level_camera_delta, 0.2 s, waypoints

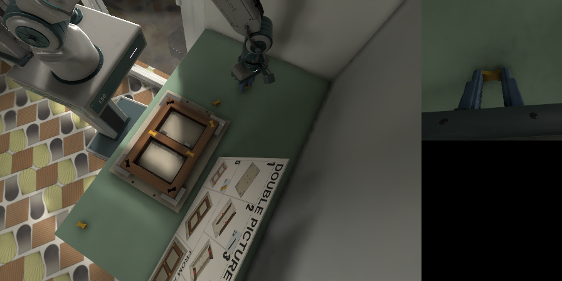R 120 654 438, 0 100 0, -83 0 -55, 23. Base. Camera 1522, -1 94 33, 100 1 0

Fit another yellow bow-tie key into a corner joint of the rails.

R460460490500500500477 B500500500
